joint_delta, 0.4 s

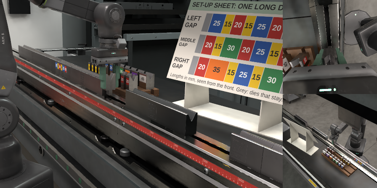R joints 24 9 97 0 74 92, 354 -206 67, 0 0 -100, -90 44 0, 36. Torso joints 349. Base. Camera -598 -863 339, 84 47 -25, 50 -87 3

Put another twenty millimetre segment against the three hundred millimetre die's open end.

R498502505500493502464
